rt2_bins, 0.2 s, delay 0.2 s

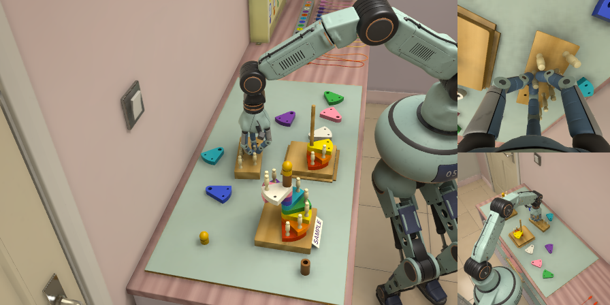R -180 -601 71, 0 0 -100, -63 -78 0, 5, tips 0 -9 146, 11 6 146, -9 5 146. Base. Camera 905 -1017 978, -75 23 -62, 34 94 -7

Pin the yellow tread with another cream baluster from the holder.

0 131 131 152 128 128 124 255 128 128 128 128 128 128 128 128 128 128 128 128
